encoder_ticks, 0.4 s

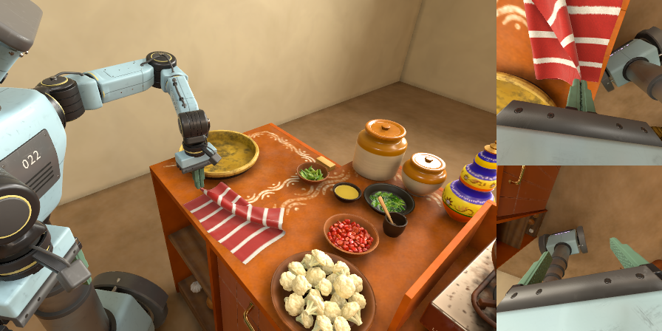R joints 105 63 -80 125 -71 105 -115, 330 -264 1051, 0 0 -100, 0 -100 0, 110. L joints 89 64 -101 123 83 -80 13, 359 280 854, 0 0 -100, -73 -68 0, 2. Torso joints 226. Camera 631 -466 1486, -13 80 -59, 99 16 0
3245,2762,1132,3470,1246,3237,744,110,3063,2779,896,3449,2995,1133,2190,2,226

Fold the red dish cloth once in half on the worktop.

3246,2762,1133,3470,1246,3237,744,110,3057,2775,893,3459,2988,1137,2205,0,226
